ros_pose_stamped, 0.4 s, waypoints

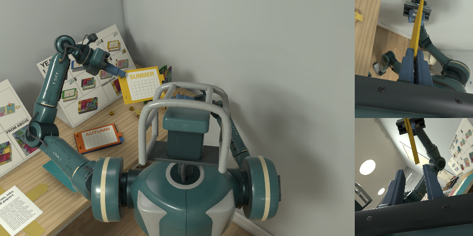R 477 18 204, -22 85 49, 48 53 -70, 30. L 455 211 333, 5 -80 -60, -51 -53 68, 4. Base. Camera -556 30 1071, 73 -1 -68, -1 -100 0
right_pose: {position: {x: 0.4769, y: 0.0179, z: 0.2037}, orientation: {x: -0.456, y: -0.222, z: -0.167, w: 0.846}}
right_gripper: {position: 0.0301}
left_pose: {position: {x: 0.4552, y: 0.2114, z: 0.3335}, orientation: {x: 0.865, y: -0.225, z: 0.138, w: 0.427}}
left_gripper: {position: 0.0037}
base: {forward: 0.0000, left: 0.0000, turn_left: 0.000}

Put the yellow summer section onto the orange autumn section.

right_pose: {position: {x: 0.4749, y: 0.0240, z: 0.2076}, orientation: {x: -0.452, y: -0.221, z: -0.168, w: 0.848}}
left_pose: {position: {x: 0.4534, y: 0.2135, z: 0.3345}, orientation: {x: 0.865, y: -0.222, z: 0.131, w: 0.431}}
left_gripper: {position: 0.0000}
base: {forward: -0.0002, left: -0.0001, turn_left: 0.000}
